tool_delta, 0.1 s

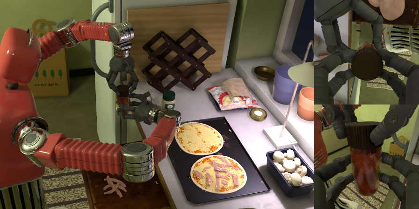R -79 973 1316, -77 14 62, 62 1 78, 41, tips 18 -29 147, 18 28 145, -18 27 145, -18 -28 147. L -87 910 1323, 3 99 -9, -94 0 -35, 34, tips 20 25 146, 18 -25 146, -18 -25 145, -18 27 147. Camera 1966, 3 59 80, 100 -5 0

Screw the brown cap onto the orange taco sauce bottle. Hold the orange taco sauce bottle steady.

R501500500501500500485t500536484i500453476m500455477r500548473 L500499496500500501511t499507500i500493501m500492500r500505499
